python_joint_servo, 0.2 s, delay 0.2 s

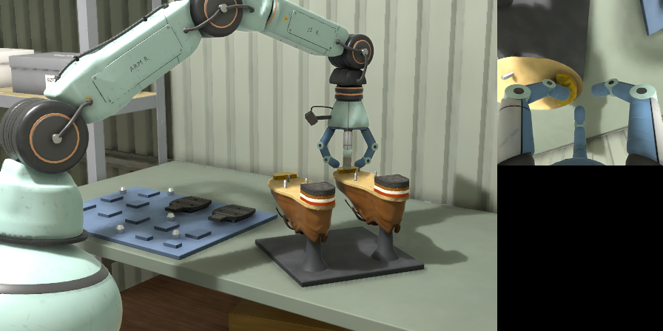R joints 21 44 59 2 70 -51, 571 -227 928, -4 -1 -100, 87 49 -4, 36, tips 0 -25 126, 23 13 133, -23 13 133. Torso joints 233. Base. Camera -780 -983 1295, 78 59 -23, 60 -80 -1
arm.servo_j([0.364, 0.769, 1.024, 0.039, 1.226, -0.886])
arm.gripper.move(0.036)
arm.move_thumb(0.000, -0.025, 0.126)
arm.move_index(0.023, 0.013, 0.133)
arm.move_middle(-0.023, 0.013, 0.133)
torso.move(0.233)
base.move(0.000, 0.000, 0.000)

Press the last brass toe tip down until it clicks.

arm.servo_j([0.366, 0.772, 1.018, 0.055, 1.226, -0.895])
arm.gripper.move(0.040)
arm.move_thumb(0.000, -0.030, 0.138)
